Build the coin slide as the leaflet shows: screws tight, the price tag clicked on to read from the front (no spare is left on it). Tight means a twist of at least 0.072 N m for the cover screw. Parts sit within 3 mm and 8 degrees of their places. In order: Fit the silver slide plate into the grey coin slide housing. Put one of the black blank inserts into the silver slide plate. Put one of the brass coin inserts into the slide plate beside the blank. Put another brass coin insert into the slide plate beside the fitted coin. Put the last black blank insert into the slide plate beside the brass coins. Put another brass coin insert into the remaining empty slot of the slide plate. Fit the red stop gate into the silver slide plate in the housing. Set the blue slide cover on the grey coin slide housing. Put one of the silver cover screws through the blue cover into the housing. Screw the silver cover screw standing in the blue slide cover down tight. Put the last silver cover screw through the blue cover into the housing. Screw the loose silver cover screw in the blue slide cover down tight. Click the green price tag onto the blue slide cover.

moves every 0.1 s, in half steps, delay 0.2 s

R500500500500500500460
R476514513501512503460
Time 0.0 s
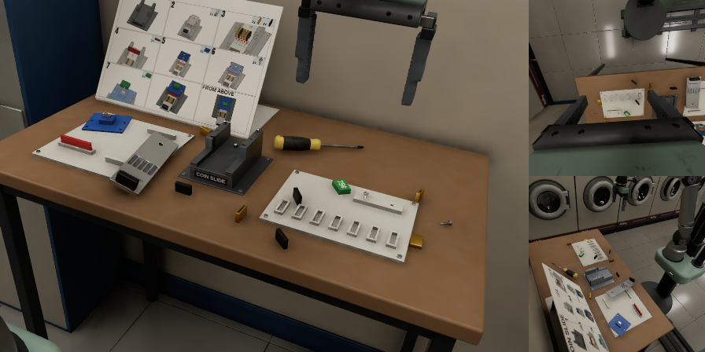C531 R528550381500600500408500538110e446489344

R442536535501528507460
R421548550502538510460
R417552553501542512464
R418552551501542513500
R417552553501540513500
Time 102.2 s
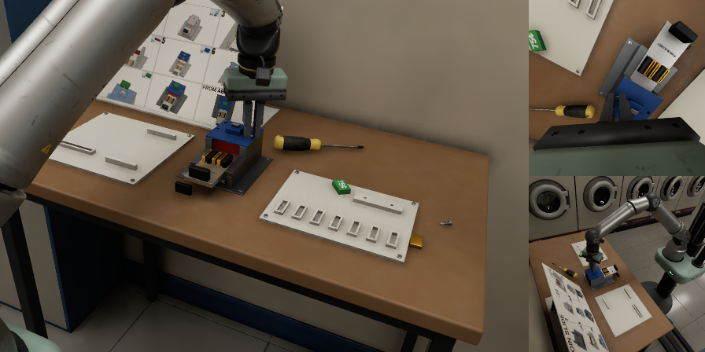C531 R502611468500600501401500489007e472520388

R499500497500616500500
R499500497499614502500
R499500497499614502500
R499500497500616500500
R498500499498616499500
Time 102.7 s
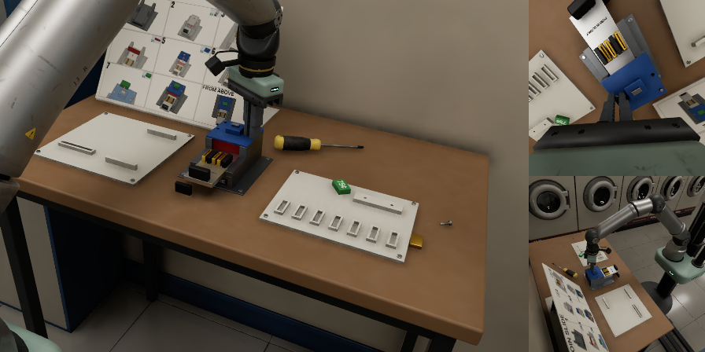C531 R502611468500600500457500590007e463518393

R498500499497614501500e479502512
R498500499500616500500
R498500499500616500500
R498500499500614500500
R500500500500614500500
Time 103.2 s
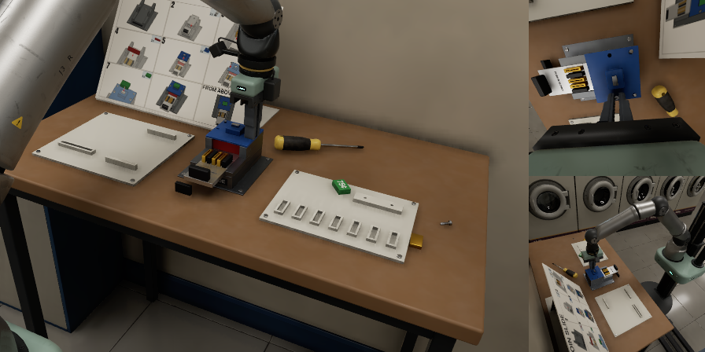C531 R502611468500600500554500584007e457518396

R500500500500616500500
R500500500500616500500
R500498500500588500500
R500498500500540500500
R500498500500510500500
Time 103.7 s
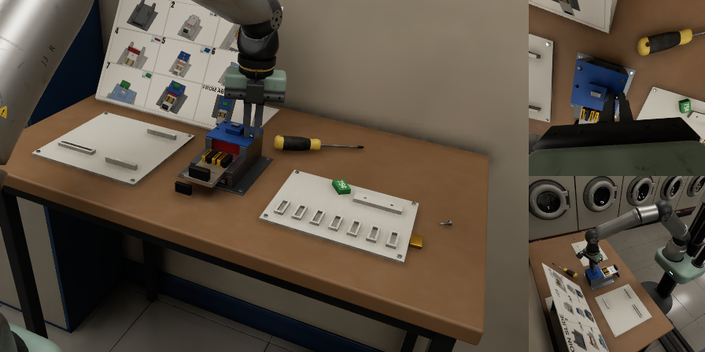C531 R502611468500600500598500481007e449520401

hold
hold
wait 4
R500498500500500500510
R500498500500500500506
hold
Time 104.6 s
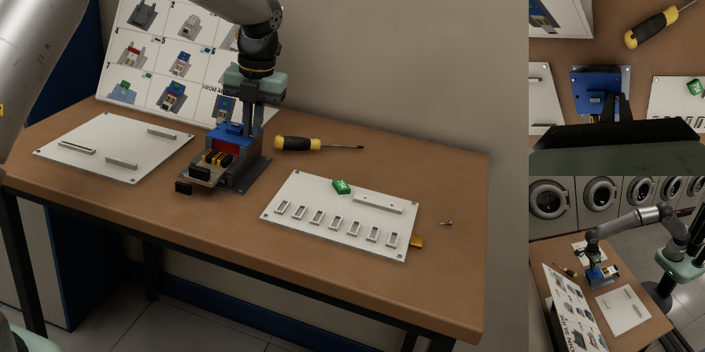C531 R502611468500600500596500471007e448520402

hold
R500500500500474500500
R500500500500426500500
R501500498500394500500
R501500498500386500500
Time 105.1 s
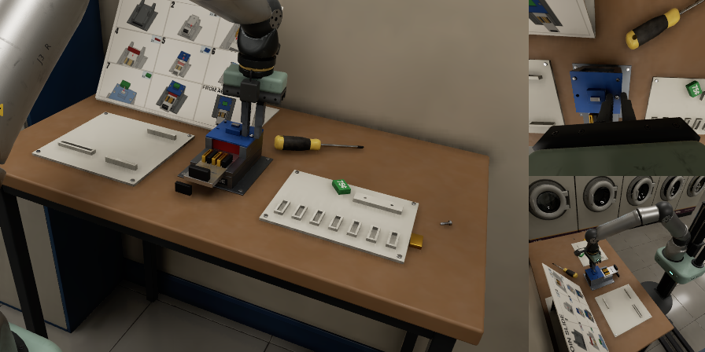C531 R501610468500600500598500479013e449520401

R500500500500384500500e531496481
R500500500500384500500
R500500500500384500500
R499500502500384500500
R500500500500386500500
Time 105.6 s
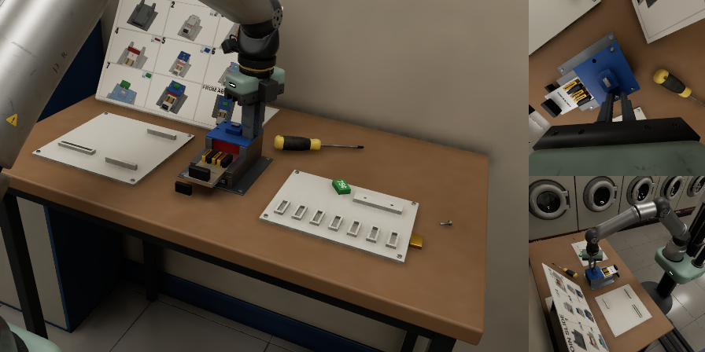C531 R502610467500600500556500583013e458518396

R500500500500386500500
R500500500500384500500
R500500500500384500500
R500500500500384500500
R500500500498386499500e532508483
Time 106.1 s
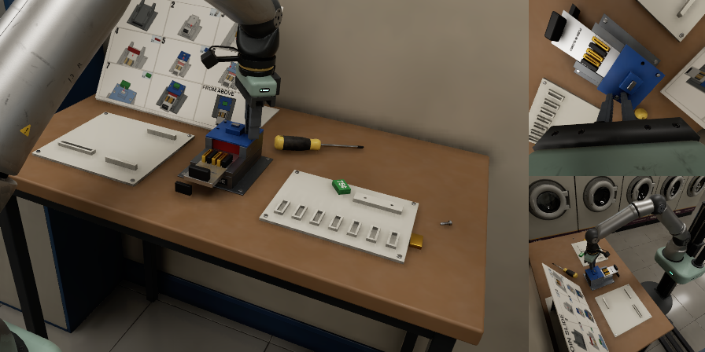C531 R502610468500600500449500586013e464518392

R500500500498386499500
R501500498499384502500
R500500500499384502500
R500500500500386500500
R498500499500386500500
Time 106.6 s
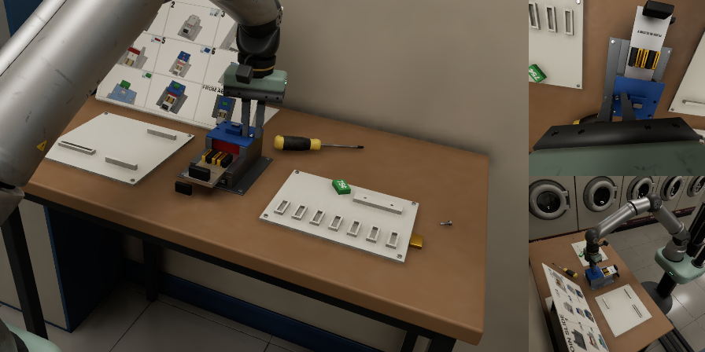C531 R502610467500600500400500503013e471520388

R500502500500384500500
R500502500500384500500
R500500500500384500500
R500500500500386500500
R500500500500386500500e533518486
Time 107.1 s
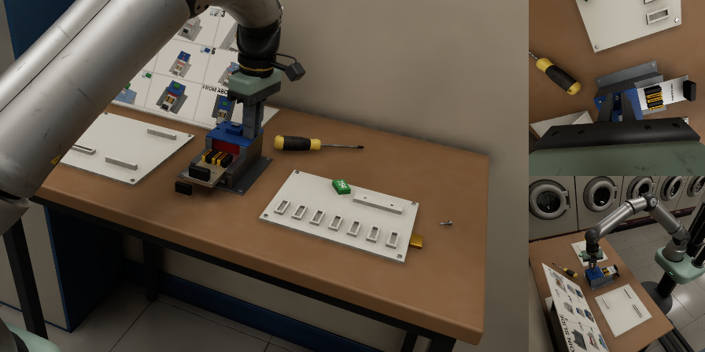C531 R502610467500600500464500407013e479524385

R500500500500384500500
R502500501500384500500
R499500502500412500500
R500500500500460500500
hold
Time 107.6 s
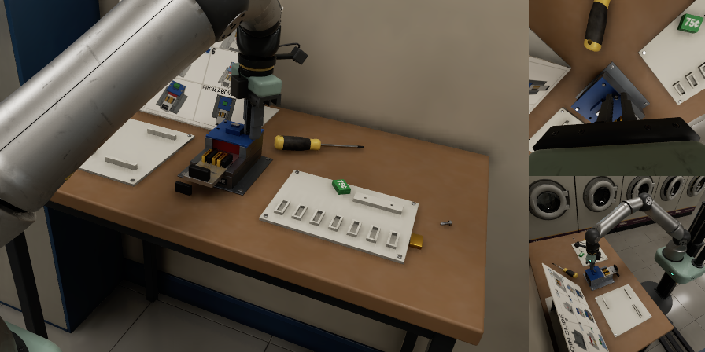C531 R502610468501600500566499425013e486528382

hold
R500500500499500502500
hold
hold
R500500500501500498487
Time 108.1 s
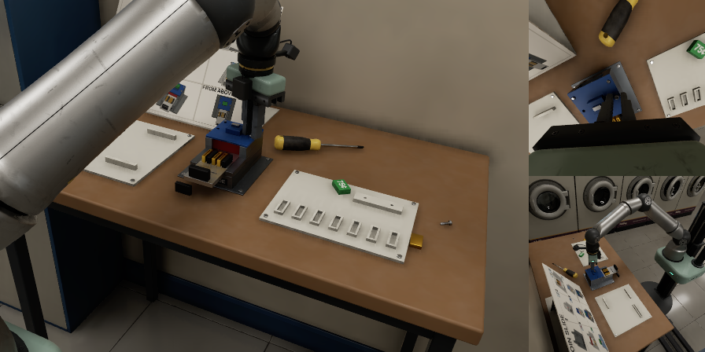C531 R502610468500600500573500432013e487529382

hold
R501500498500500500500
hold
R501500498500526500500
R501500498500570500500
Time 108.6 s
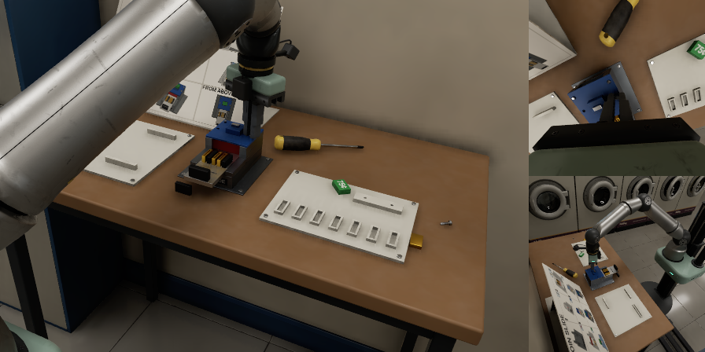C531 R502610468500600500573500432007e487528381

R501500498500600500500
R501500498500608500500
R501500498498608499500
R501502498498608499500
R501502498500610500500e480490511
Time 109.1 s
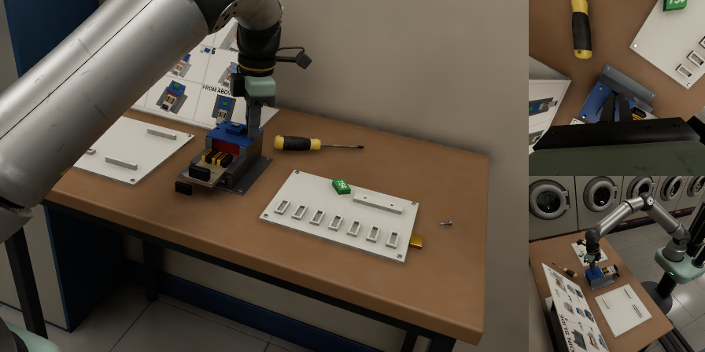C531 R502610468500600501505501400007e481524384

R501502498500608500500
R501502498498608499500
R501502498498608499500
R501502498500608500500
R501502498500608500500
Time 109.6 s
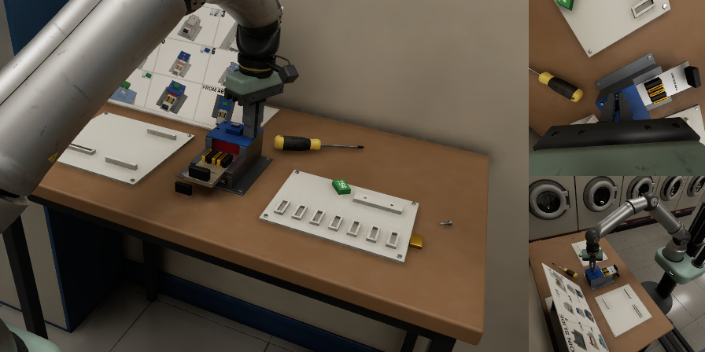C531 R502610468500600500416500446007e474521387

R501502498499608502500
R501502498499608502500
R501502498498608499500
R501502498498608499500e479496512
R501502498500608500500
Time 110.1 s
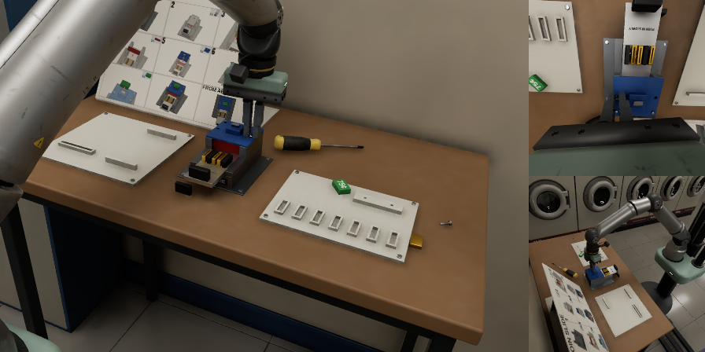C531 R502610468499600501407499536007e468519390

R501502498500610500500
R503502499498584499510
R503502499498538499506
R501502498500510500500
hold
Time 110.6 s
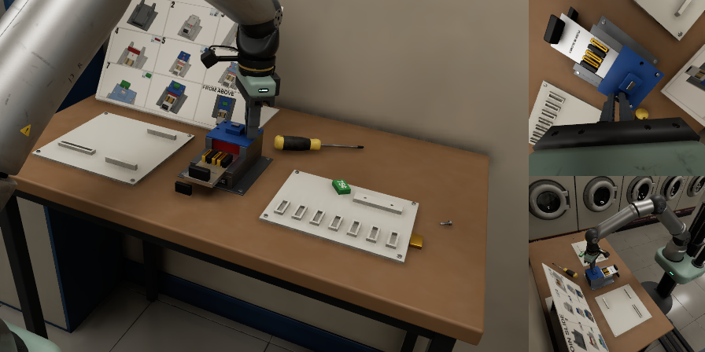C531 R501610468500600500477500597012e462518393

hold
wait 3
R499502502
hold
hold
hold
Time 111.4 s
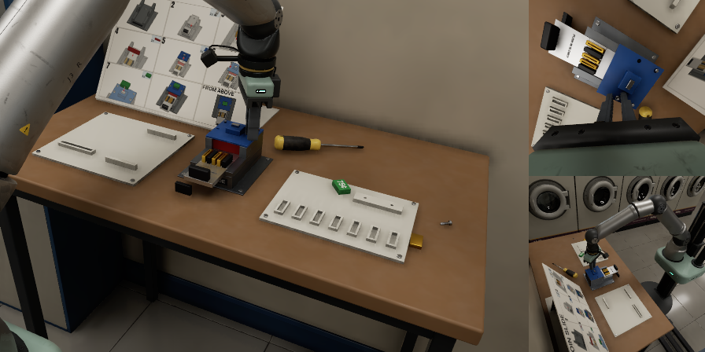C531 R501611467500600500482500598013e462518394

R500500500500500500487
hold
hold
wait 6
R501500498500506500500
R500500500500518500500
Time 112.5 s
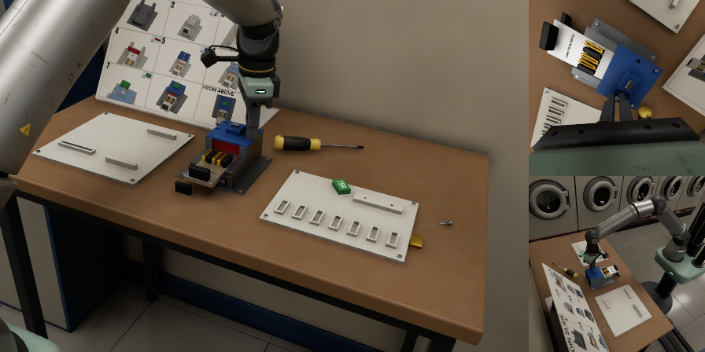C531 R501611468500600500482500598007e462518394

R500500500500526500500
R500500500500496500500
hold
hold
hold
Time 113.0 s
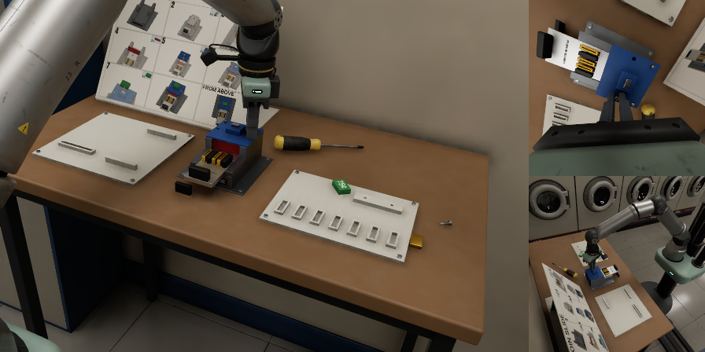C531 R501611468500600500487500599008e462518394

hold
R500500500500500500510
R500500500500500500507
hold
hold
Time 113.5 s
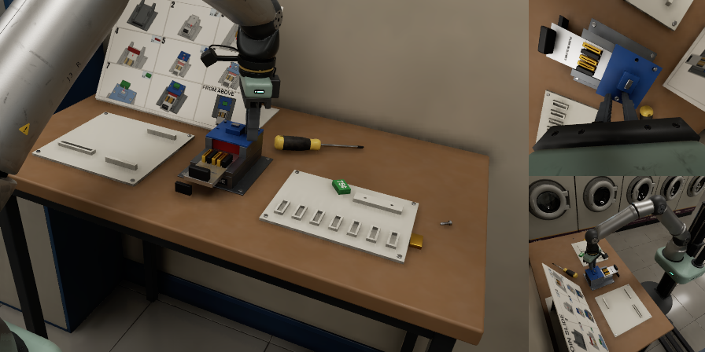C531 R501611468500600500486500599015e462518394

hold
hold
R500500500500498500500
R500500500500496500500
hold
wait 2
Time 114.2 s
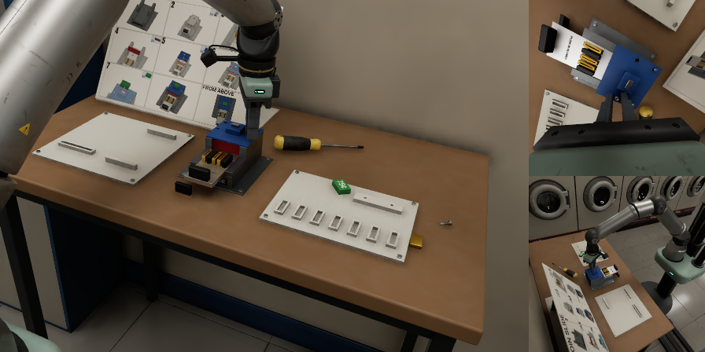C531 R501611468500600500485500599015e462518394

hold
hold
R500500500500500500485
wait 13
R500500500500504500500
R500500500500512500500
R500500500500518500500
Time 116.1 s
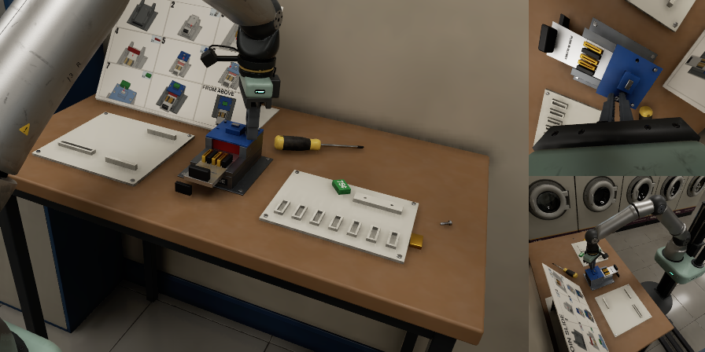C531 R501611468500600500486500599008e462518394

R500500500500496500500
hold
hold
hold
hold
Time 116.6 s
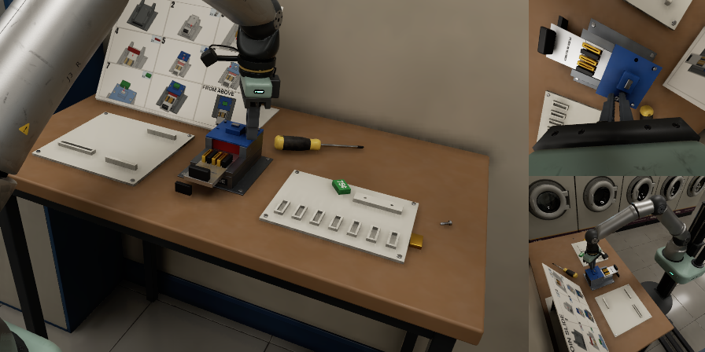C531 R501611468500600500487500599008e462518394

R500500500500500500510
R500500500500500500507
hold
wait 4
R500470500
R505442498500494500500
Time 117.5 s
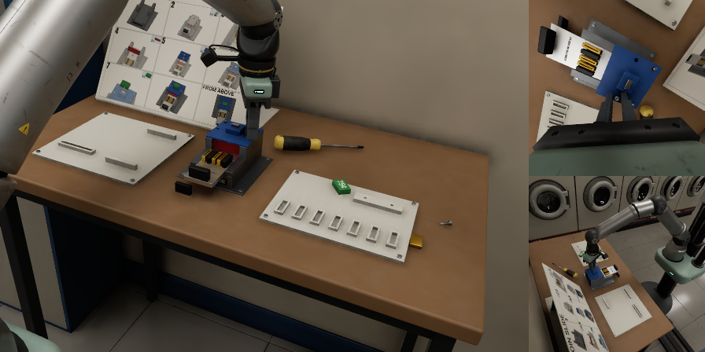C531 R501611468500600500487500599015e462518394

R525448487500468496500
R552472477498440490511
R569492469496424489500
R575506466496418489500
R582516464494418489500
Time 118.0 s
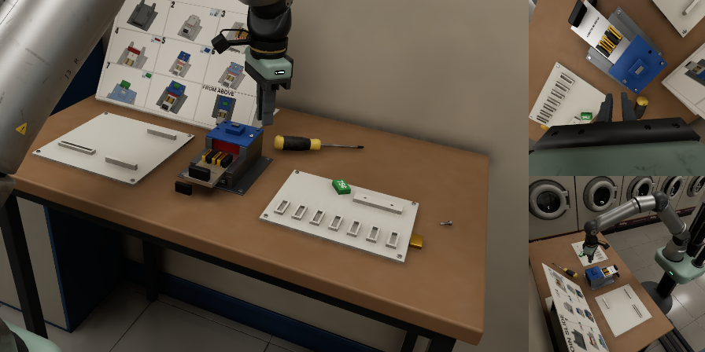C531 R509601464504600500456502590026e463515390

R588520461492418488500
R591520460491418487500
R591520460489418486500
R589520459486418487500
R590520457483420488500
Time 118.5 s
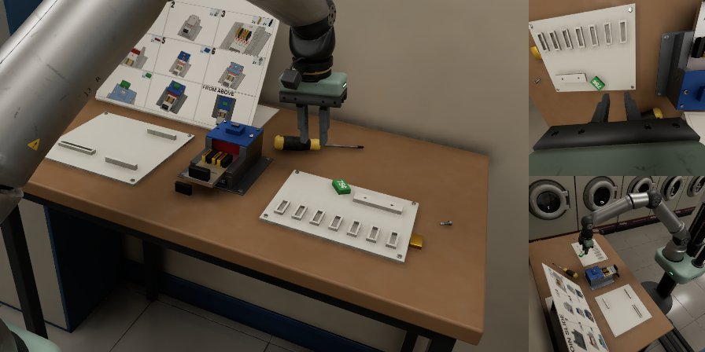C531 R533605453516599500406515531026e474518384

R591520460482420487500
R591518460482420487500
R591520460480420487500
R591520460478422486500e546532470
R588518461475422487500
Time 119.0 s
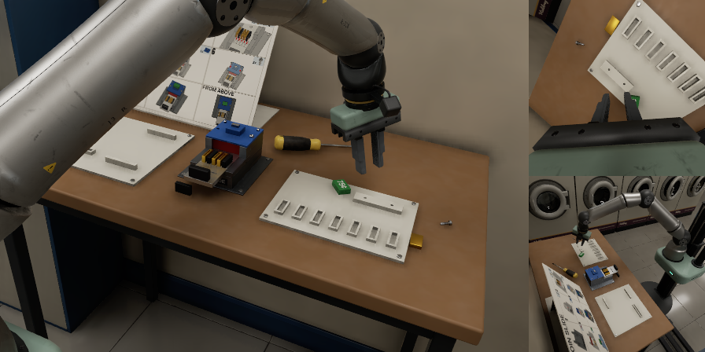C531 R561612441528596501419524446026e488526376

R586518460473422486500
R577520465471422487500
R569524469471426487500
R561532472476438489500
R550536476482454492500
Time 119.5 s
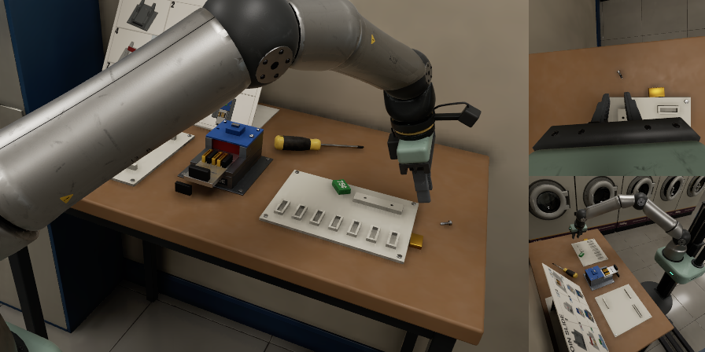C531 R582617431538593500474511404026e498534370

R530524487489476495500
hold
hold
hold
R504508500500498500500
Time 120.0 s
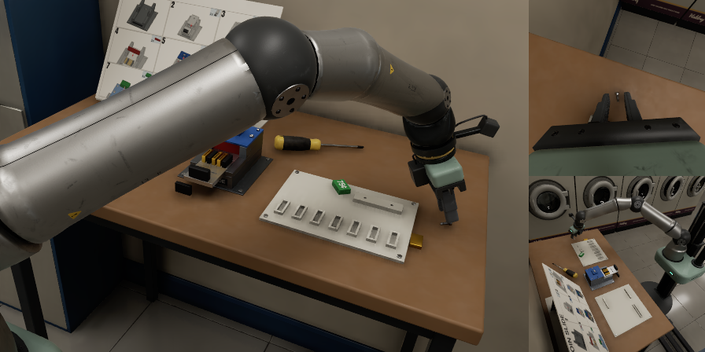C531 R591622427542591501503500400026e503541368

R507518499
R509522500500498500500
R508518501501496498500
R504510500
hold
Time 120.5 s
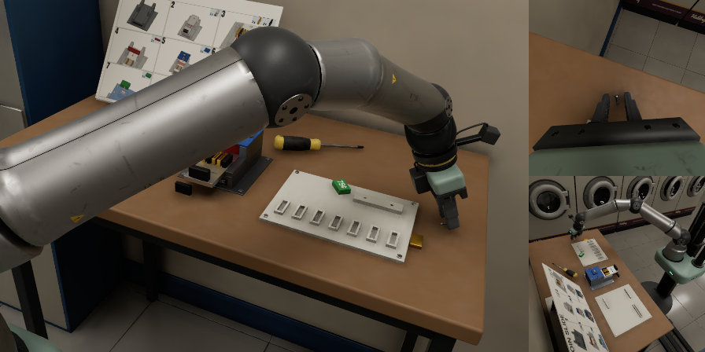C531 R592626427542591502505500400026e504543368

hold
R500500500500500500474
hold
hold
hold
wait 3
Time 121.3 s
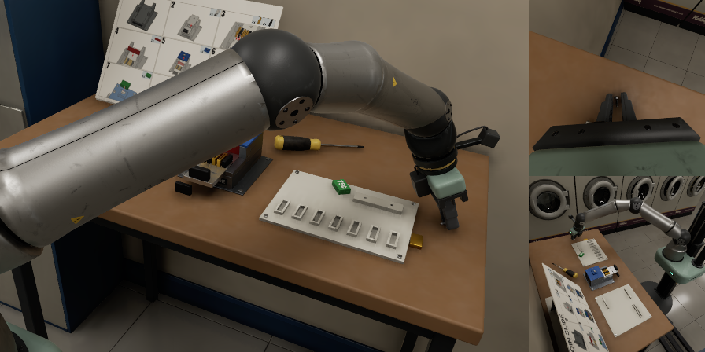C531 R592627427543590502505500400008e504544368

hold
R500468500
R497440497
R480444471
R464468444499502502500
R452484430
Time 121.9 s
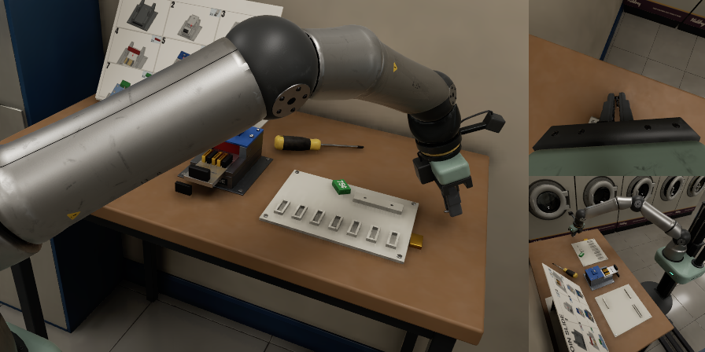C531 R591618424543590502505500400008e502537365

R448500426
R447508423500502500500
R447510423e468446455
R446514425
R450520427499502502500
